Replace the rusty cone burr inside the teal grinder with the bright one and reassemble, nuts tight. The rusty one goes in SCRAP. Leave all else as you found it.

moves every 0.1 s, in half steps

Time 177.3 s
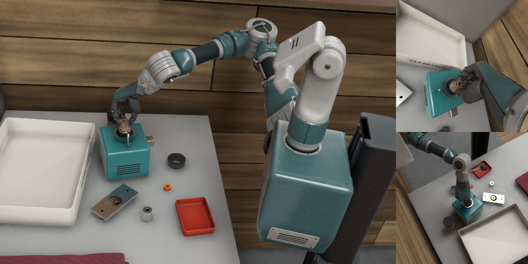C537 R466695521501600500408501540013t513534623i526565626m505560624r490543556l478542551e559639556

R502488487500470503500t507528487i495477491m500488494e522526509
R502488487499546501500
R502490487499594499500
R502490487499610499500
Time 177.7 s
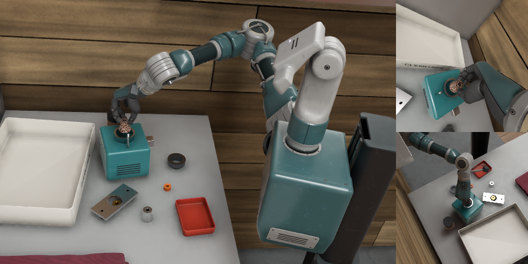C537 R466694521500600500418500558013t512535622i525565626m505560624r490543556l478542551e557640556

R502490490499614499500t510528487m500487493e402456458
R500490492501614499500e399456449
R499490493501614499500e405456444
R499490496501616499500e412468443
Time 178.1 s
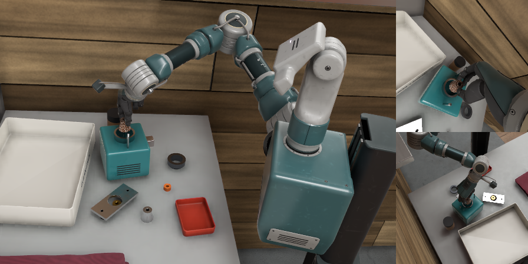C537 R466693520500600500481500598013t513535623i525565626m506560624r490543556l478542551e538632547

R497490497501616499500t510528488e421482446
R497490497500616497500e431480445
R496490498501616499500t510529487i495477490m500492496e440486449
R497490500501616499500e450492456
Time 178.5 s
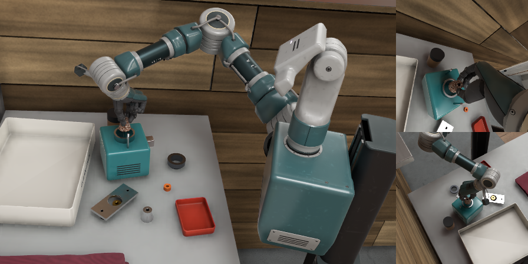C537 R466693519500600499555501584012t515534623i523565625m506555622r490543556l478542551e525628537

R497492503503616497500e458496462
R497490503503614497500t509530486i499477491m500496498e468504472
R498492504503582500500e481506485
R500492506503540500500
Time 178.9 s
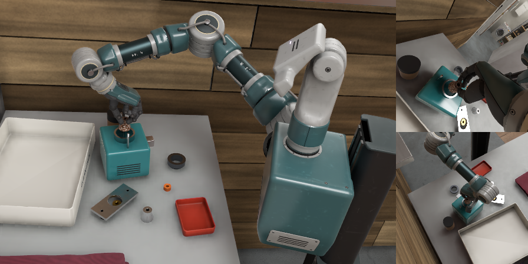C537 R466692519500600499593501536009t511535623i523564625m506554621r490543556l478542551e518628531

hold
hold
R500496506t512525489i498481493m500498499
R500498506t505511497i499492498m500499500
Rt500499500i500501500m500501500
